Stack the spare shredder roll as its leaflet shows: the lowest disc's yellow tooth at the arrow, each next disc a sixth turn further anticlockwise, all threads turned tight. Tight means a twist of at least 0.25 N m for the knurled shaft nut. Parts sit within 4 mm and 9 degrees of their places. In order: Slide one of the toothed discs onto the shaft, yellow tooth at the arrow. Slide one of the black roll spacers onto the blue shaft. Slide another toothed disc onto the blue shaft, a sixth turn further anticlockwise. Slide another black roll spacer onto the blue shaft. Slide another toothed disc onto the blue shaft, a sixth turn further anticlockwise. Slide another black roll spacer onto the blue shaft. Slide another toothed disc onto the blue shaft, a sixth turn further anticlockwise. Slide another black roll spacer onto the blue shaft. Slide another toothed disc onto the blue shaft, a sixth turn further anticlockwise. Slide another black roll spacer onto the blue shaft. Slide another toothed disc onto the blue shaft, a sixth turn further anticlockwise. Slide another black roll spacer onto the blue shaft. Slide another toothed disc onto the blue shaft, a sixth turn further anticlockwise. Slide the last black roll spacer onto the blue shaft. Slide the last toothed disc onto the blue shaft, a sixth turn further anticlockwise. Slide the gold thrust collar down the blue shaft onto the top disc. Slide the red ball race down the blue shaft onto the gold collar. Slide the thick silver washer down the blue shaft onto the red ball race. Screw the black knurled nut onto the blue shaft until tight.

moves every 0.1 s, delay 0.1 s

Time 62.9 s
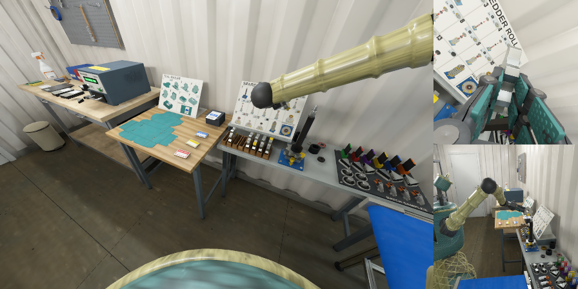C540 R578567416560532573566428478018e621490303

R548476474496495473500
R546484476496495473500
R540493479496495474500
R532506483496495475500
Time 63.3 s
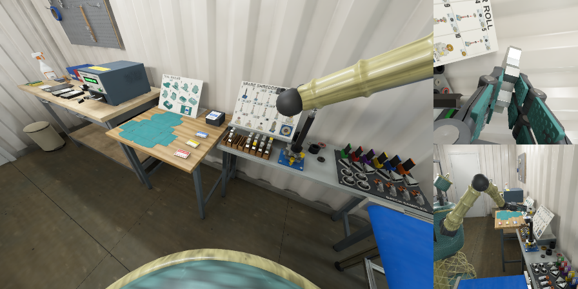C540 R598559406561514578536407489018e628483287

R522518487496495477500
R512524493497496481500
R505521497499498487500
R501511498500500493500
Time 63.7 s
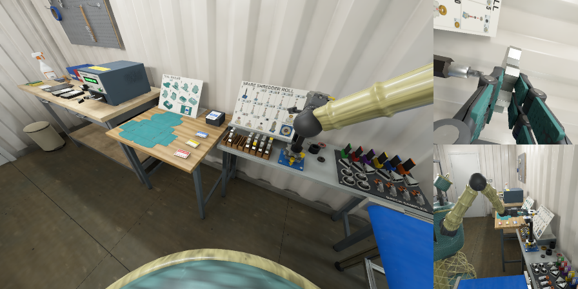C540 R609566401557500582505400497018e628482284

R499502498501500497500
hold
hold
R501502500502496499500
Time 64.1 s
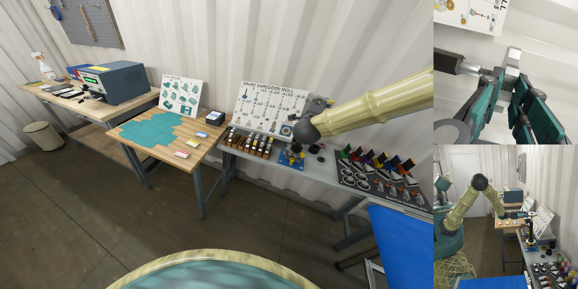C540 R610569401556498582500400498018e627483287

R502507498502492499500
R504512496502489498500
R504514495502487498500
R504515496502486499500
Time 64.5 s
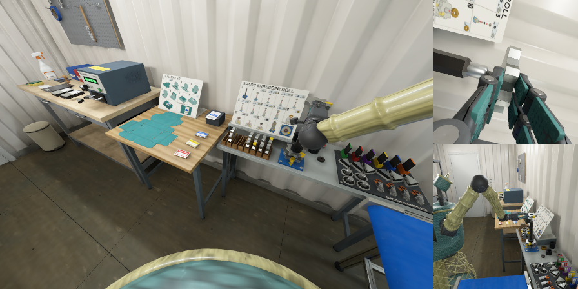C540 R610573400547497588499400497018e632485285

R505513496502487499500
R506512497502488499500
R505512497502489499500
R503511498502492500500
